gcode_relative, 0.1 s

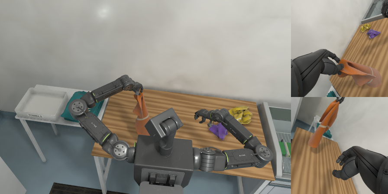R 458 -251 430, 12 13 -98, 68 71 18, 22, tips 13 22 104, 18 57 105, 3 57 105, -10 57 102, -24 59 92. L 514 153 563, 4 -1 -100, -86 51 -4, 0, tips 19 -47 101, 17 -60 105, 3 -35 102, -11 -46 102, -24 -48 92. Base. Camera -552 45 1651, 69 4 -72, 9 -100 3

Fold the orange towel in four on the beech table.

T1 G91 G1 X0.0 Y0.0 Z0.0 A0.0 B0.0 C0.0 S22.6
T2 G91 G1 X-0.5 Y-0.4 Z0.8 A-0.1 B0.4 C-2.5 S0.0
